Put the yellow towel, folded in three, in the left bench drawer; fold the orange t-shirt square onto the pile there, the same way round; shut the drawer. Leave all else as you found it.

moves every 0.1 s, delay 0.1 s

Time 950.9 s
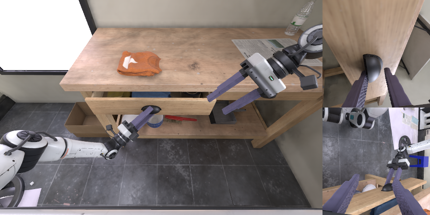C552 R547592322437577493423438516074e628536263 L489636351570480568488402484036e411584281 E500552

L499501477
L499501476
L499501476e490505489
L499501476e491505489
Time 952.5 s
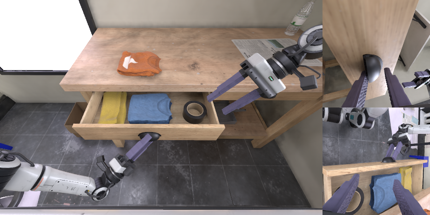C552 R546592322437577493423438516074e627536263 L489636314570480568488402484036e398587269 E500552

L498501477e498504493
L497501477
L497501478e496505488
L497501480e494506484
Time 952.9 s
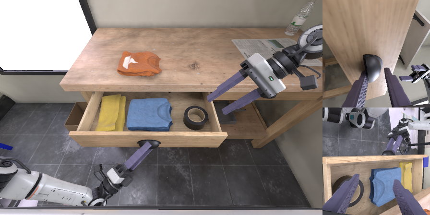C552 R546592322437577493423438516074e627536263 L488636305570480568488402484036e397588266 E500552

L497501481
L497501481
L497501482
L497501483
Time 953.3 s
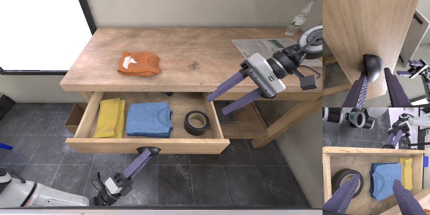C552 R546592322437577493423438516074e627536263 L488636298571480568488402484036e395590261 E500552

L497501485
L497501486
L497501487
L497501489
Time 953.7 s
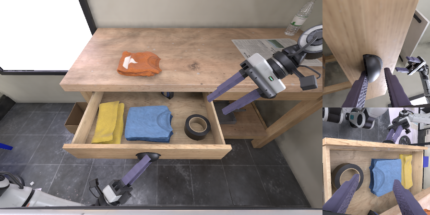C552 R546592322437577493423438516074e627536263 L488636293571480568488402484036e394591259 E500552

L497501491
L497501492
hold
hold
